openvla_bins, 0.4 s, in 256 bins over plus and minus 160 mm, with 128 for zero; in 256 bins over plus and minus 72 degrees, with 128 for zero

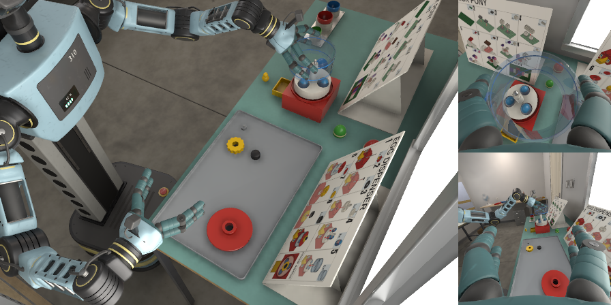R -117 86 830, 53 -69 49, 85 48 -24, 112, tips 19 -66 131, 19 66 131, -19 66 131, -19 -66 131. L 230 -274 1130, 83 41 38, -16 83 -53, 112, tips 18 72 127, 19 -73 127, -19 -69 129, -19 67 129. Base. Camera 1061, -7 -55 -83

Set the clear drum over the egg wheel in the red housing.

128 128 128 128 128 128 255 128 128 128 128 128 128 128 128 128 128 128 128 137 113 137 128 124 123 255 128 128 128 128 128 128 128 128 128 128 128 128 128 128 128
